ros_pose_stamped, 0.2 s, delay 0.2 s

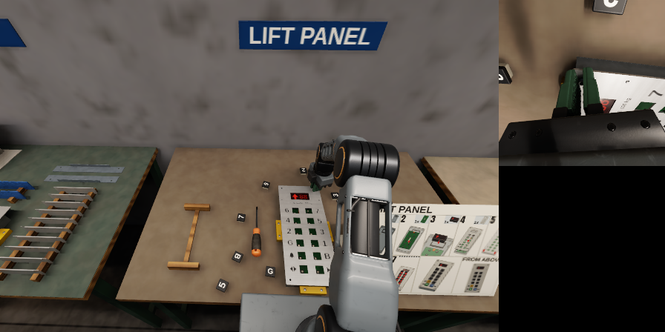R 597 -82 53, 1 0 -100, -95 -31 -1, 8. Base. Camera 21 170 758, 70 3 -72, 4 -100 0
pose: {position: {x: 0.5975, y: -0.0817, z: 0.0532}, orientation: {x: -0.811, y: 0.585, z: -0.006, w: 0.005}}
gripper: {position: 0.0078}
base: {forward: 0.0000, left: 0.0000, turn_left: 0.000}

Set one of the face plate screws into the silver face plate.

pose: {position: {x: 0.5975, y: -0.0816, z: 0.0521}, orientation: {x: -0.450, y: 0.893, z: -0.004, w: 0.004}}
gripper: {position: 0.0000}
base: {forward: -0.0001, left: 0.0000, turn_left: 0.000}
